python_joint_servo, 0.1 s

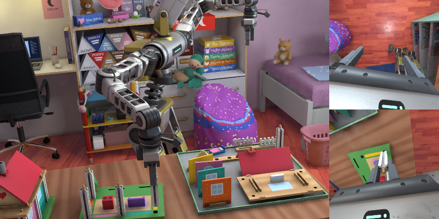R joints 63 95 -75 62 -82 81 -58, 273 -691 947, 0 1 -100, 42 -91 -1, 22. L joints -5 118 15 100 119 -93 16, 363 420 1151, 0 0 -100, 0 -100 0, 110. Torso joints 439. Base. Camera 751 -1679 1608, -37 86 -36, 93 37 -6
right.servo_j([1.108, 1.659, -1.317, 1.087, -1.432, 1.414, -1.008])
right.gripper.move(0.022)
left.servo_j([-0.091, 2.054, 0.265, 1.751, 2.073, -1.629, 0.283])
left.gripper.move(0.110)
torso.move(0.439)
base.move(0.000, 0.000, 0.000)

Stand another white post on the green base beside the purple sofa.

right.servo_j([1.091, 1.649, -1.336, 1.072, -1.417, 1.381, -1.017])
right.gripper.move(0.000)
